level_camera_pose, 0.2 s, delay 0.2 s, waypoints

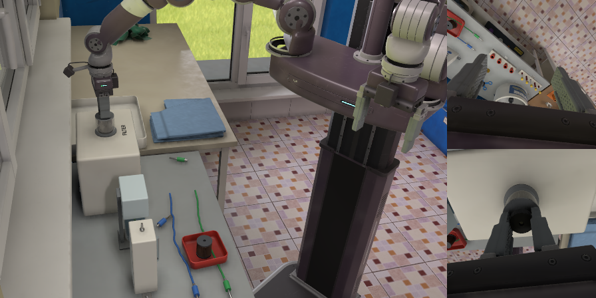R -315 730 1271, 0 100 0, -35 0 94, 29. L 336 473 791, 0 100 0, 73 0 -68, 94. Base. Camera 1019, 3 55 83, 100 -6 0
R421683568500600500465500594029 L584618448500600500573500432094 B500500500

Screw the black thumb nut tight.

R421683568500600500473500596042
